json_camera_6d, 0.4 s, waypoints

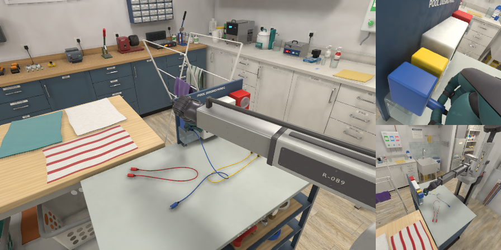R 16 28 1054, -24 69 69, 82 -24 53, 0, tips 19 36 104, 19 58 104, 7 32 70, -8 29 64, -17 31 56. Base. Camera 708, -4 -85 -53
{"arm": {"position": [0.016, 0.028, 1.054], "rotation": [-0.525, -0.688, 0.502, 0.816, -0.238, 0.527], "gripper": 0.000, "thumb": [0.019, 0.036, 0.104], "index": [0.019, 0.058, 0.104], "middle": [0.007, 0.032, 0.070], "ring": [-0.008, 0.029, 0.064], "little": [-0.017, 0.031, 0.056]}, "base": [0.000, 0.000, 0.000]}

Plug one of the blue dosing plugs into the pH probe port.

{"arm": {"position": [0.015, 0.028, 1.055], "rotation": [-0.524, -0.687, 0.503, 0.817, -0.238, 0.526], "gripper": 0.001, "thumb": [0.019, 0.035, 0.104], "index": [0.019, 0.059, 0.104], "middle": [0.007, 0.032, 0.069], "ring": [-0.007, 0.029, 0.063], "little": [-0.018, 0.031, 0.056]}, "base": [0.000, 0.000, 0.000]}
